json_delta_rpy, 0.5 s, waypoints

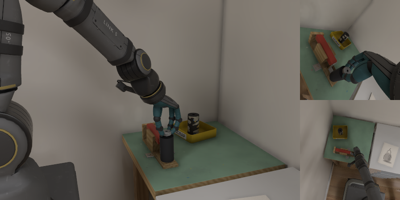R 420 176 100, -1 0 -100, 95 31 -1, 17, tips 12 24 104, 20 54 106, 5 54 105. Base. Camera 166 -474 388, 30 91 -28, 95 -31 -2

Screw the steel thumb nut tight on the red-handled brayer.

{"arm": {"position": {"x": 2.1, "y": 0.1, "z": -0.2}, "rotation": {"roll": -0.3, "pitch": -0.4, "yaw": -47.2}, "grip": 0.03, "thumb": {"thumb_x": 2.1, "thumb_y": 12.2, "thumb_z": -3.3}, "index": {"index_x": -1.2, "index_y": -6.6, "index_z": -1.7}, "middle": {"middle_x": -0.3, "middle_y": -7.1, "middle_z": -3.1}}}
